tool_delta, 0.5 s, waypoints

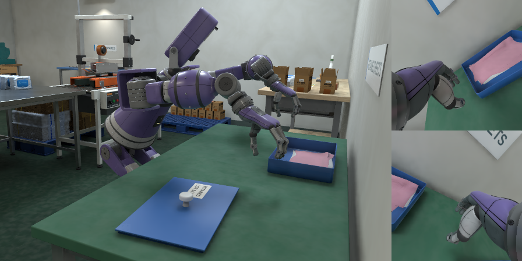R 215 277 890, 13 99 -8, 79 -16 -60, 62, tips 15 8 124, 21 85 125, 4 86 125, -12 86 122. L 381 247 1333, 8 100 -4, -91 9 40, 40, tips 15 -19 124, 21 -75 125, 4 -74 125, -12 -75 122. Base. Camera 386, 1 24 97, 100 -3 0

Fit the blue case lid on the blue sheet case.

R375457488509498516499t500501500i500500500m500500500r500500500 L465558482490500500499t500500500m500500500r500500500 B500500500
